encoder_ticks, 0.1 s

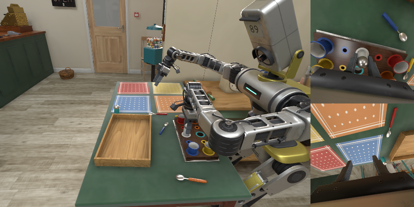R joints 85 78 -71 105 -99 78 -155, 485 -397 160, 47 2 -88, -3 100 0, 60. L joints 83 12 -84 103 84 -96 91, 359 -25 60, 0 0 -100, 0 -100 0, 30. Torso joints 282. Base. Camera 589 629 543, -9 -88 -46, -100 8 4
3017,2940,1236,3245,922,2936,284,60,2994,2179,1088,3221,3008,959,3081,30,282,0,0,2048

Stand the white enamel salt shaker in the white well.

3017,2940,1236,3245,922,2936,284,60,2987,2180,1083,3221,3000,965,3079,26,282,0,0,2048
